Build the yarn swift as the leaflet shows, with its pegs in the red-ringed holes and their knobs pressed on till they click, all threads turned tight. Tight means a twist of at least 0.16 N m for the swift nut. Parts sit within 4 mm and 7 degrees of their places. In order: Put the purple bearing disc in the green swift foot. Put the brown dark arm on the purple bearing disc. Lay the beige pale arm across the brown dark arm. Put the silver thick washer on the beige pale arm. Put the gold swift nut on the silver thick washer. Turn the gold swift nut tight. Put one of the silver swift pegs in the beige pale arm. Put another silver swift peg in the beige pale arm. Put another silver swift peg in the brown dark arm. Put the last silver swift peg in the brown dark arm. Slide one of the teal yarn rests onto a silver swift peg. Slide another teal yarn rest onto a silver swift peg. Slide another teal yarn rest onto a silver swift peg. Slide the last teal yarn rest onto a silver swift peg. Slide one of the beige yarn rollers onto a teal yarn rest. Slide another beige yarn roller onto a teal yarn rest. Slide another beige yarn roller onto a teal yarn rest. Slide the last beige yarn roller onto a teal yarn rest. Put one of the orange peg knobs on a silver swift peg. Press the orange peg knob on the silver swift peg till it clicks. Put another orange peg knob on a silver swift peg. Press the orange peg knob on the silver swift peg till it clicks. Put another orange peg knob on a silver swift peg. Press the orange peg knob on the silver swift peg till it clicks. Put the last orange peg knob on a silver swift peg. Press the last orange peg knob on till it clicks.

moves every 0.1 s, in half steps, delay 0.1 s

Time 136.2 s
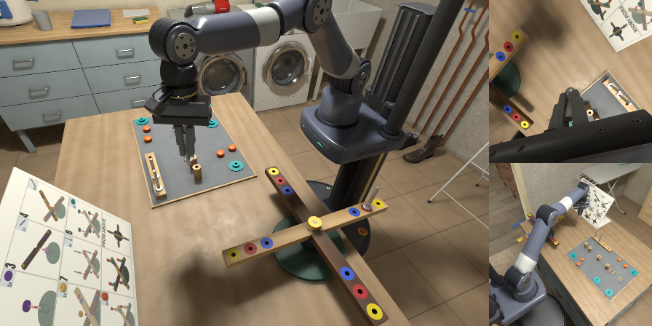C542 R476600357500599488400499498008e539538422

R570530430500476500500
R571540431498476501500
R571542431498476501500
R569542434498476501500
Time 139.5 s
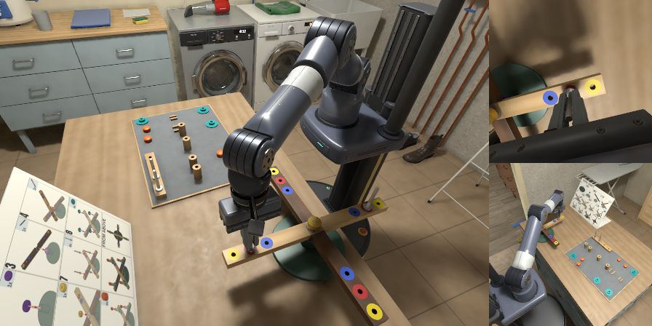C542 R508631325504599489408499460008e548551402

R502504501
R501502504
R501502504
hold
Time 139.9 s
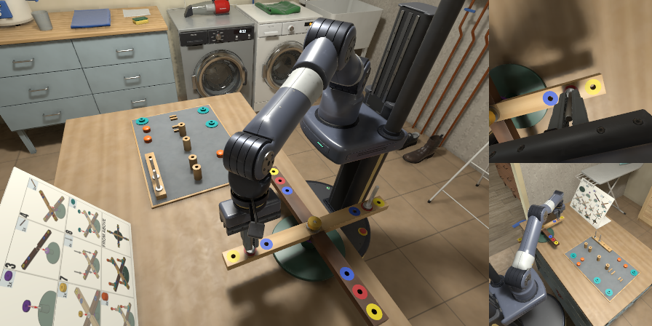C542 R508632325504599489408499460008e548551402

hold
hold
R502498501498500501519
hold
R501496504500500500500
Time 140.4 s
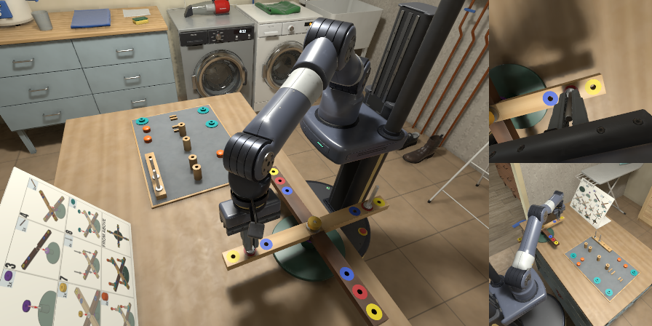C542 R508633325504599488408499460019e548551402

hold
R501498502
hold
hold
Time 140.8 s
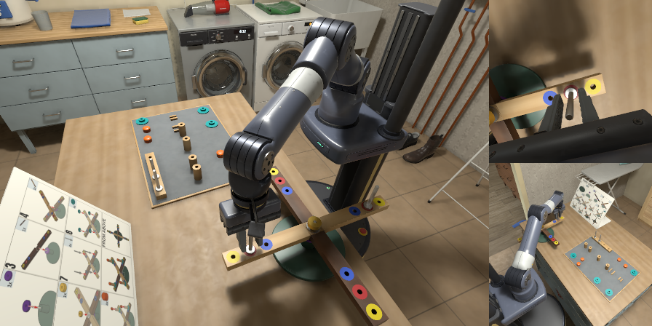C542 R508632325504599488408499460027e548551402

hold
R501480504
R501460504
R497434505
R494420510500504500500
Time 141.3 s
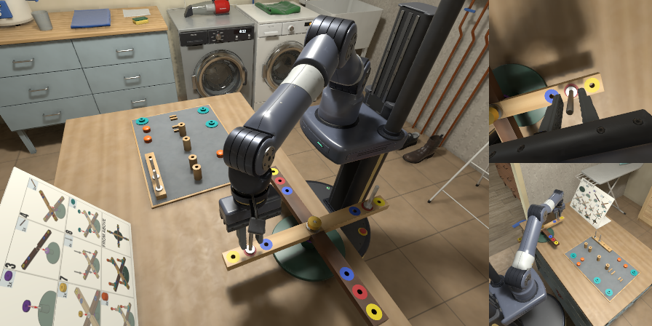C542 R508625325504599488408499460027e549549403

R479422522500518500500
R462436537500532500500
R450456546499536498500
R444468552499538498500
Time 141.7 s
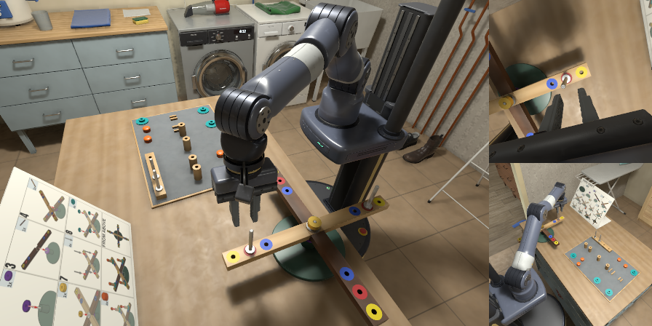C542 R501612331502599487403499476027e547543409

R440480555500536500500
R439488558500536500500
R437496558498538501500
R439500558498536501500
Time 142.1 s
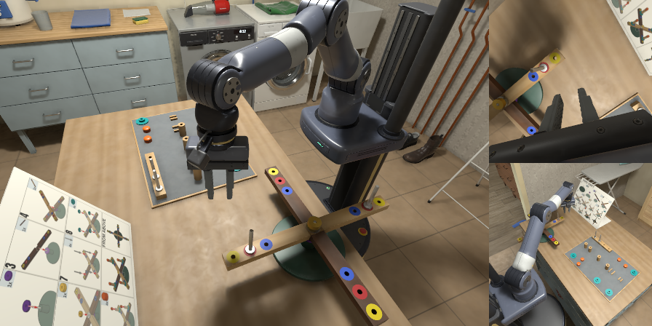C542 R486608344499599486400500508027e542541415

R437502558501536502500
R437506558500538500500
R439510558500538500500
R439512558500536500500
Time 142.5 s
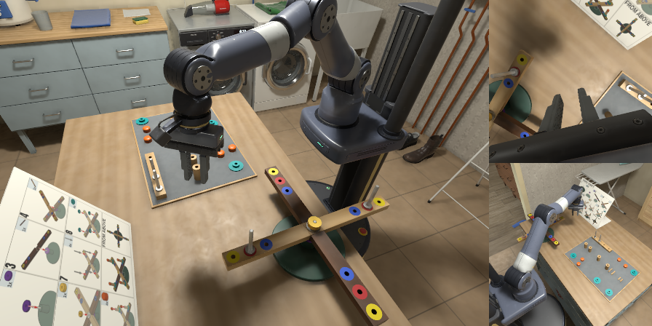C542 R473609354496599487405500532027e537541421

R437516558499536502500
R438518556499538502500
R442520555500536500500
R440524555500536500500
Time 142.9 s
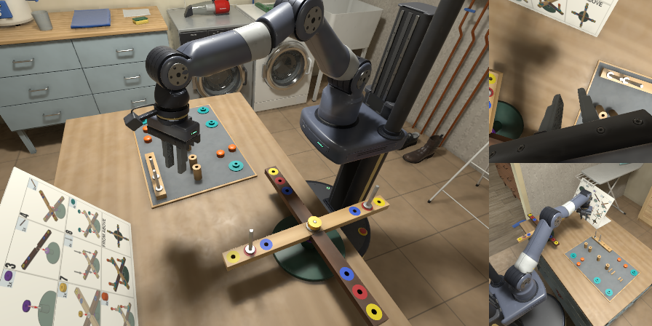C542 R458614368491599488420500560027e530544425

R442528555501536502500
R445532552501536502500
R449540549500536500500
R454546543500534500500
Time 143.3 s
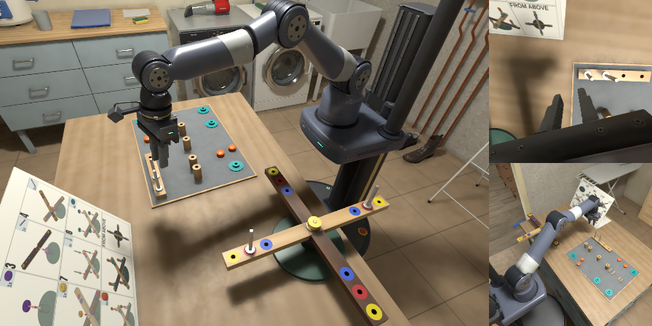C542 R446621377489599491437500577027e523551428

R469544531501526502500
R486534516501514502500
R496520507500506500500
hold
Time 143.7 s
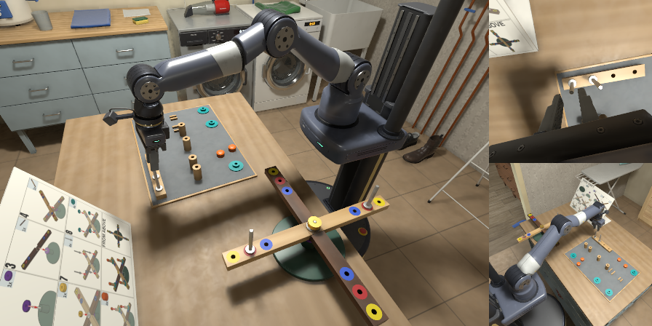C542 R440630383487599493450500587027e520555429

R502500501
hold
hold
hold
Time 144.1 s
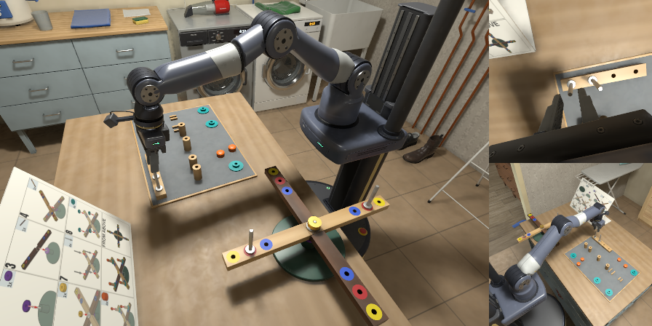C542 R440630383487599493450500587027e520555429

hold
R500514500
R500532500
R502552501
R502562501
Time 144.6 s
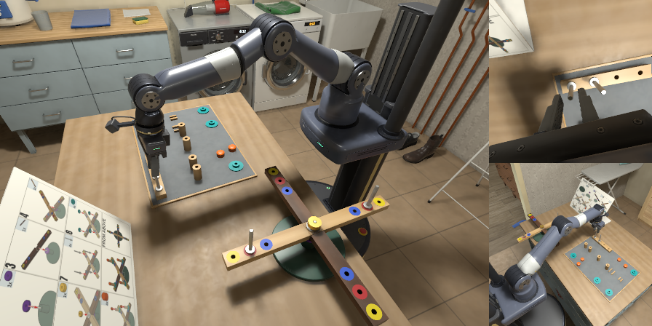C542 R440637382487599493450500587027e519558428

R502556501
R501540502
R501522502
R501510502
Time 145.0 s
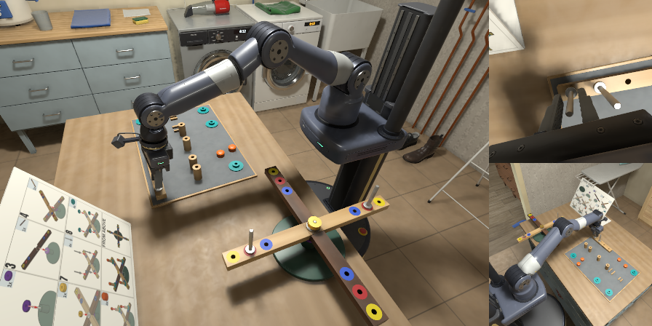C542 R440647382487599493450500587027e517561427

R501502502
hold
R502498501498500501473
R502498501
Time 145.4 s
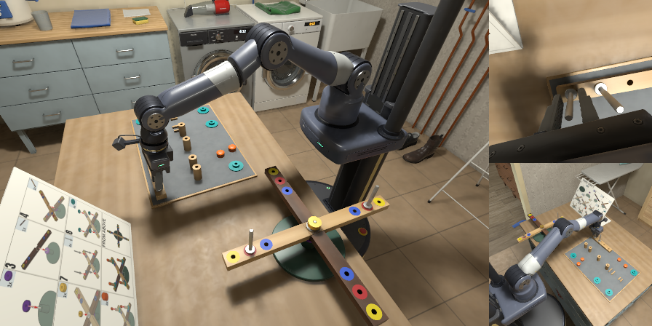C542 R440647382487599493450500587027e517561427

hold
hold
hold
hold
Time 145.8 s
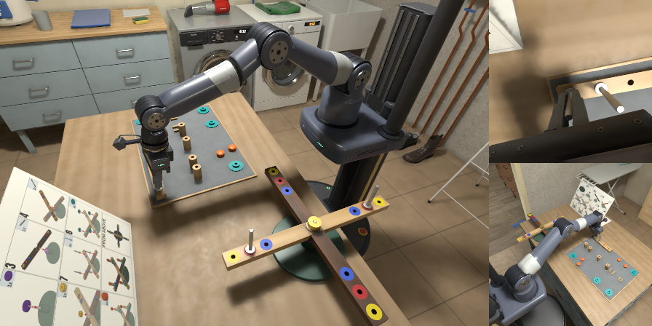C542 R440647382487599492450500587008e517561428

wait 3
R501482502
R504464501
R524450488
R547446473
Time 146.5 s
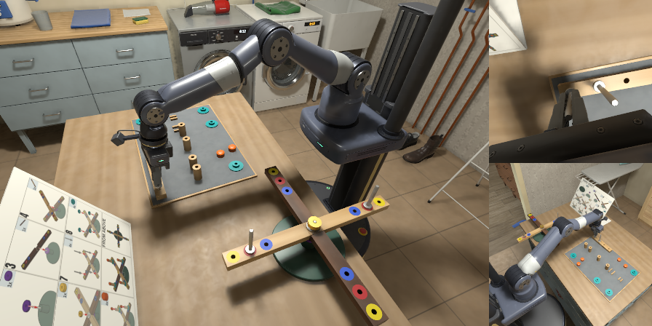C542 R443640380487599492450500587008e519557428

R566448460502502499500
R578460452
R583470447500502500500
R583472447
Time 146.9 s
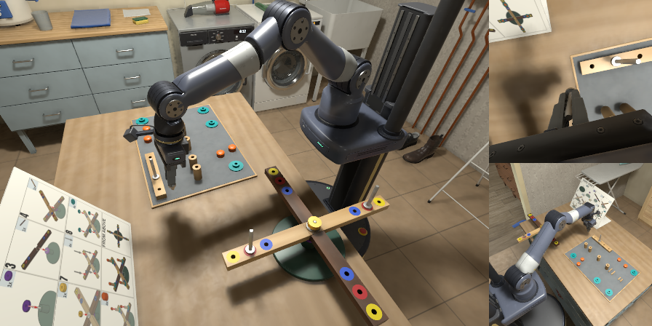C542 R461631369487599493452500588008e530546424

R587474446500502500500
R585478446
R587480446500502500500
R587482446
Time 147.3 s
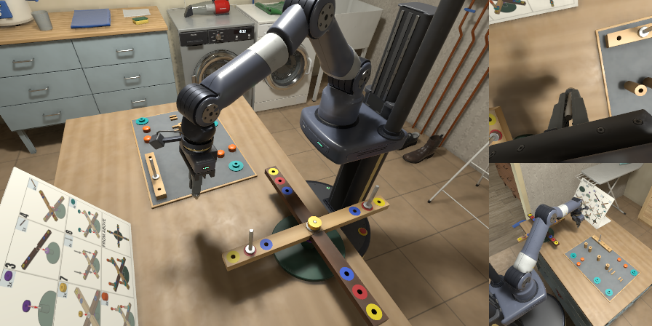C542 R479627357486599493453499588008e540539419

R588482443500502500500
R587486446502502499500
R587486446502502499500
R587486446500502500500
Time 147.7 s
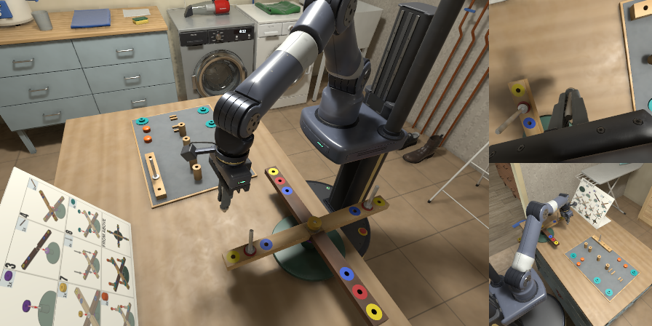C542 R499624344486599495454498589008e550536414

R589488445
R587490446500502500500
R587490446500504500500
R587490446
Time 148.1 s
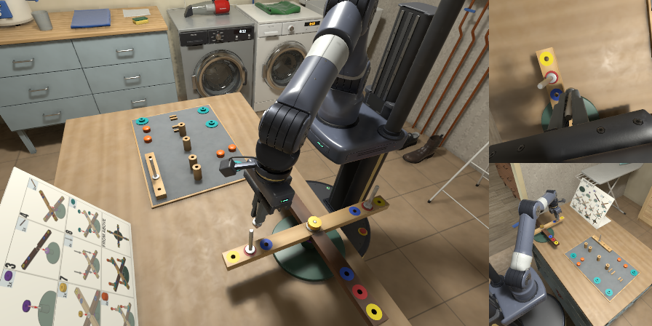C542 R516623333486599495456498590008e560536408

R586490444500502500500
R586494444
R586496444500502500500
R589496445
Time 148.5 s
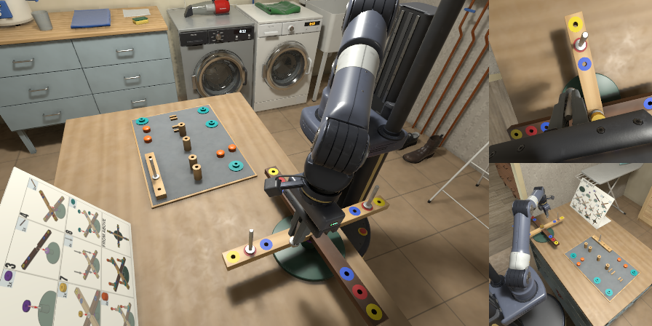C542 R538622319485599496458498591008e568539401

R586498444500502500500
R586500444
R580506450500502500500
R573508456
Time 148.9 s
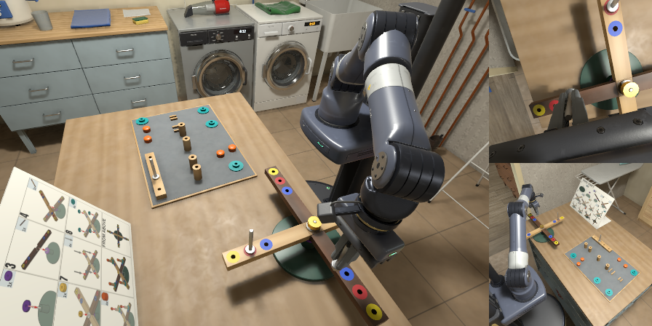C542 R556623307485599497459497591008e577547393

R551514468
R530516482
R512510493
R504504499
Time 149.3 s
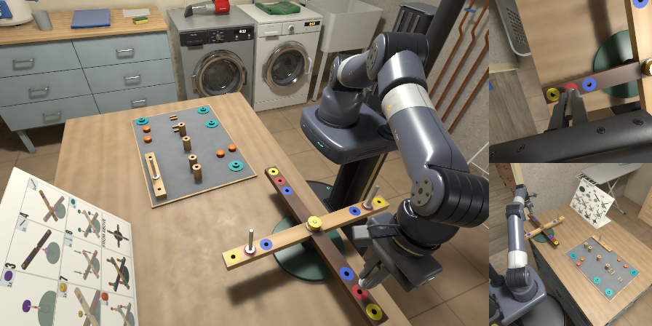C542 R562625303485599497459497591008e580553389

hold
hold
hold
R499506504
R499516504
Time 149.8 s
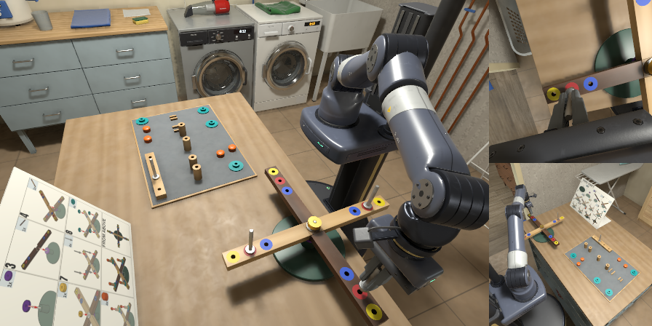C542 R562626303485599496459497591008e580554389

R501514502
R501508502
hold
R501504504
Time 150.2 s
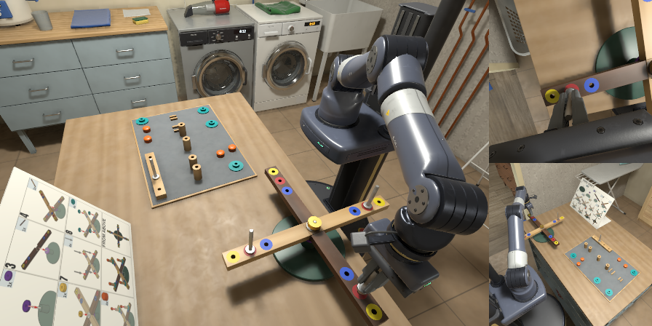C542 R562629303485599496459497591008e580554389

R501506502
R501508502
R501508504
R501508504
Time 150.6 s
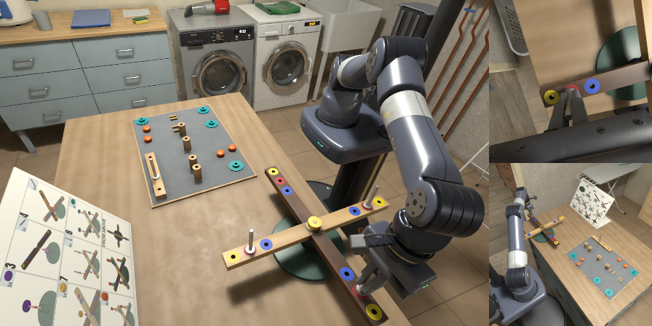C542 R562631304485599496459497591008e580555388

R501508502
R499508502
R499506502
R501504502
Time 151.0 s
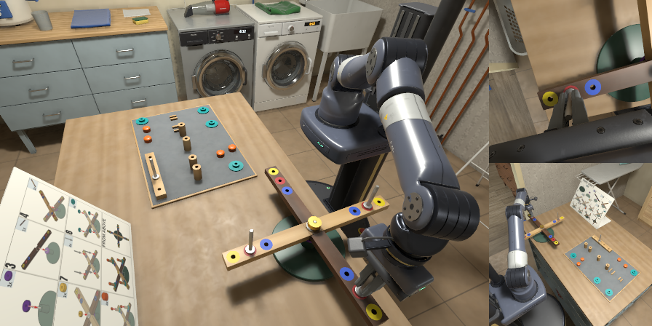C542 R562633304485599496459497591008e580555388

R501502502
R501502504
hold
hold
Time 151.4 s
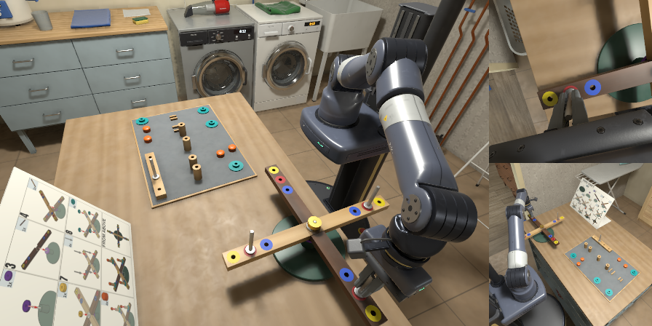C542 R562634304485599496459498591008e580555388

R499498502502500499519
hold
hold
hold
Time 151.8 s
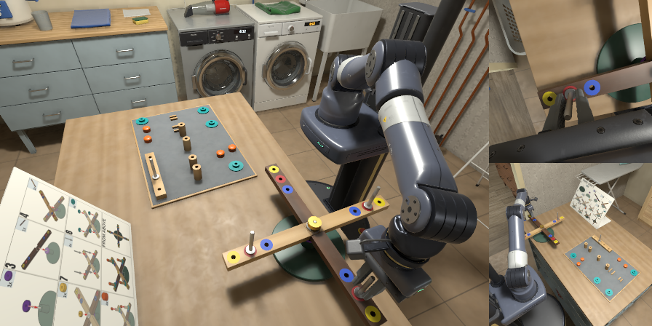C542 R562634304486599497459497591027e580556388

hold
hold
R502480501
R502458501
R501432502
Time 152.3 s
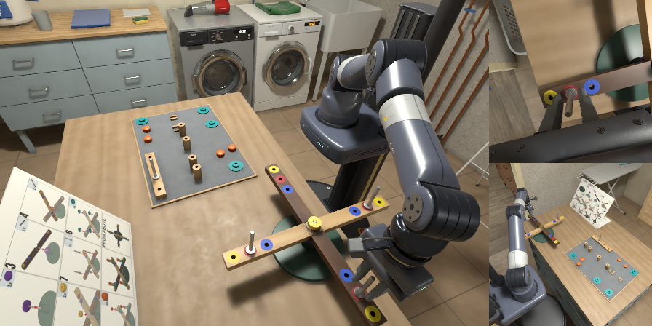C542 R562628303486599497459497591027e580555388

R495416505
R471418522
R443430542498500501500
R422452558
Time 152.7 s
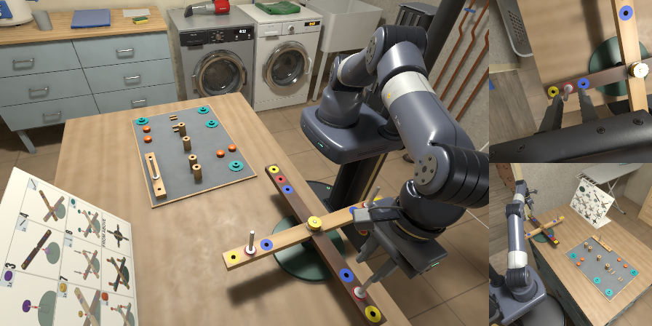C542 R556613308485599496459497591027e577546394

R416474566
R412488567
R412494567
R413498569500500500500
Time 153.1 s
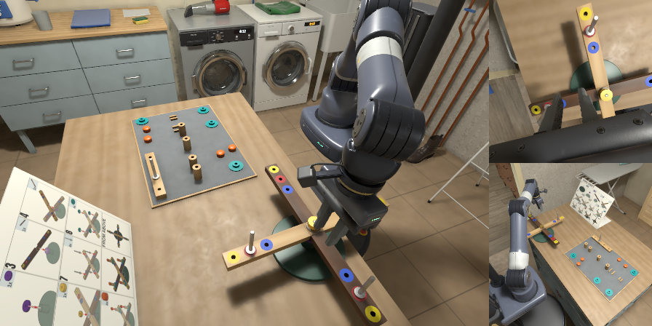C542 R536609321486599496459498591027e570536404

R411500569
R411504569
R410508567498498499500
R412508567
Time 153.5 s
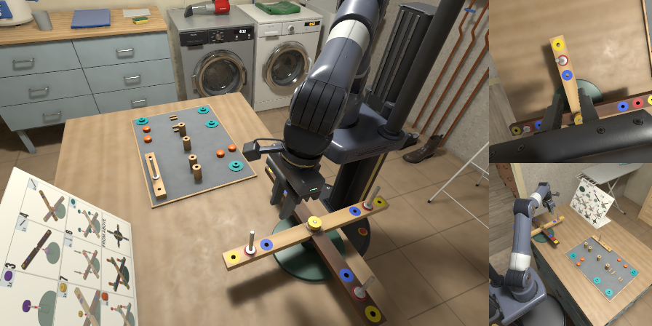C542 R516611336486599495458499591027e561531413

R414508566
R412510567
R413512569
R413514569
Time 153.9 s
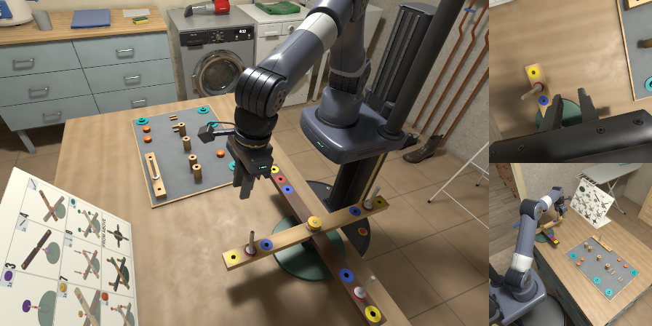C542 R494614352487599495458499591027e553530419

R412516567
R414516564498500501500
R414516566
R413518569
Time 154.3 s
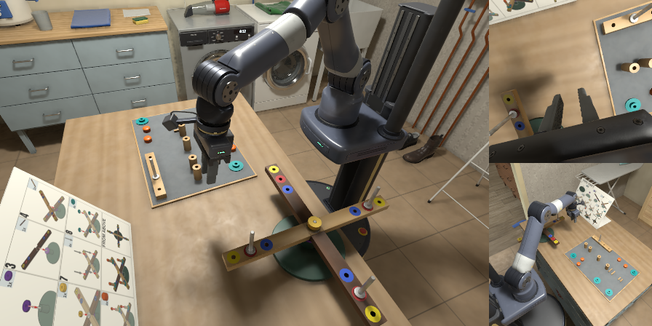C542 R475618366487599494458500591027e543533424

R414518566
R414518566
R416520566
R416522566498498501500
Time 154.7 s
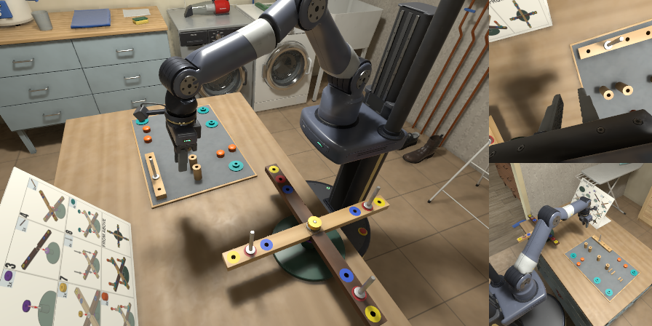C542 R455622380487599494458500591027e532539429

R414524566
R418524563
R430522554
R447520541
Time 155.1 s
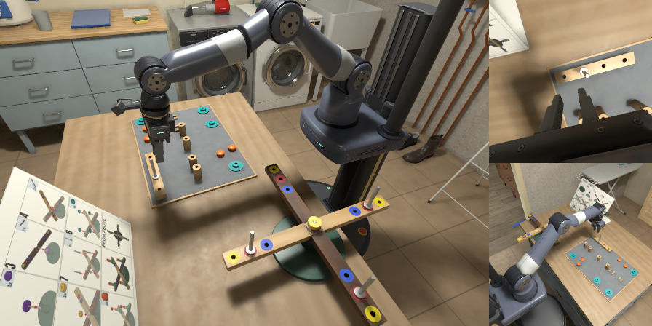C542 R438628392487599493457500590027e521550434

R468518527
R485510514
R497504505
hold
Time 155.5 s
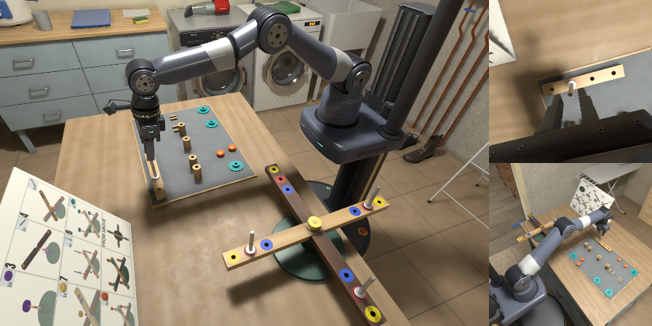C542 R435630395487599493457500590027e517554435

hold
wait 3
R502498499
hold
hold
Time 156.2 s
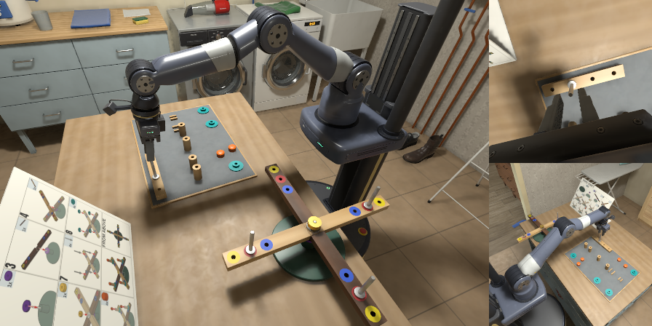C542 R435630394487599493457500590027e517554435

hold
R502514501
R502532499
R502552499
R502564501
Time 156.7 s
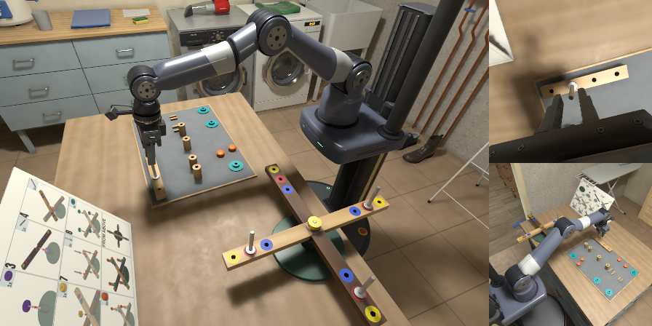C542 R435637394487599493457500590027e516556434

R501554502
R501538502
R501522502
R502510501
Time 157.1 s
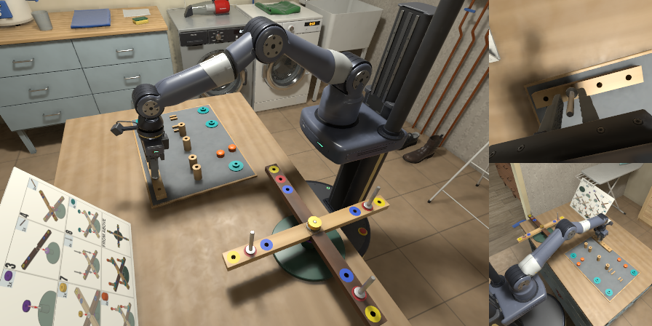C542 R435647394487599493457500590027e515560433

R502502501
hold
R501498502
R501498502500500500473
hold
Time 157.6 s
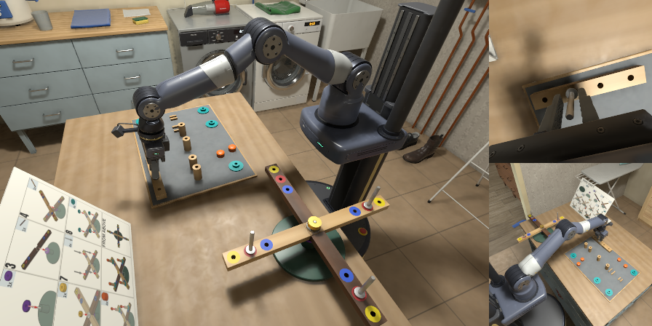C542 R435647394487599493457500590026e515560433

hold
hold
hold
hold
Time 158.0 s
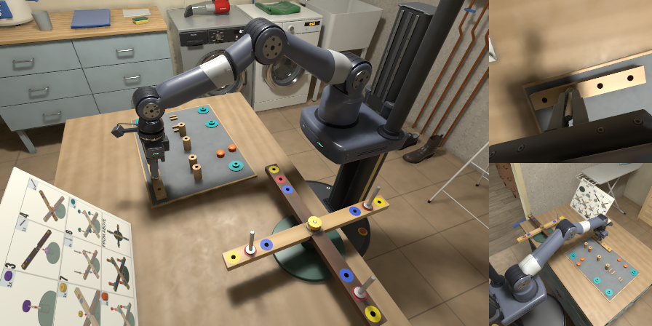C542 R435647394487599494457500590008e515561433

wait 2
R502480501
R508462500
R536450495
R568448490
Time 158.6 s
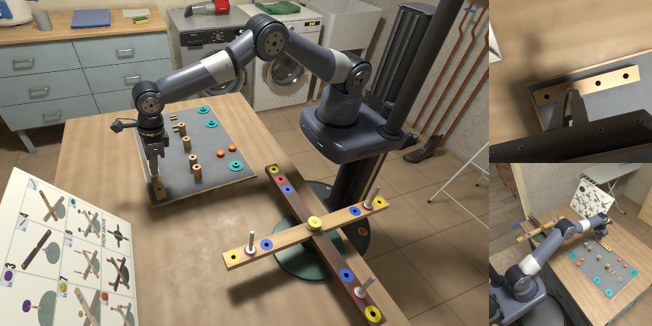C542 R438641394487599493457500590008e518554434

R590450486
R600458486
R606464484502502499500
R606466484
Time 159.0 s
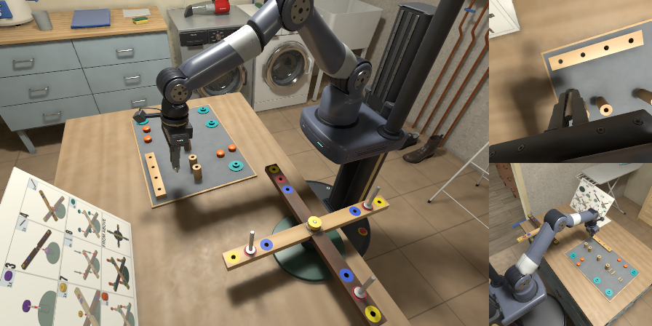C542 R459632390486599494458500591008e532536434

R607470484
R609472483
R607474484499502498500
R606476484
